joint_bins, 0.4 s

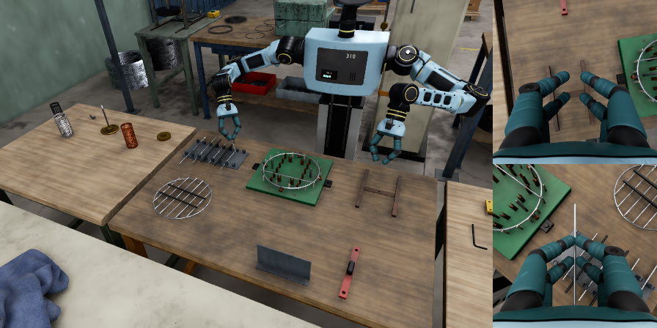R joints -25 64 29 121 81 -69 70, 449 -358 115, 48 33 -81, 57 -82 1, 0, tips 19 -6 130, 19 7 130, -19 8 131, -19 -8 131. L joints 50 62 -45 128 -121 84 -48, 491 213 165, 51 -12 -85, -22 -98 0, 14, tips 19 15 131, 19 -15 131, -19 -15 131, -19 15 131. Torso joints 708. Base. Camera 1482 167 871, -72 -32 -61, -37 93 -6

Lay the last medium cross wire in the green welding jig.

201 161 33 134 152 147 111 0 128 128 128 128 128 128 128 128 128 128 128 128 128 128 128 128 128 127 128 32 128 128 128 128 128 128 128 128 128 128 128 128 129 128 128 128
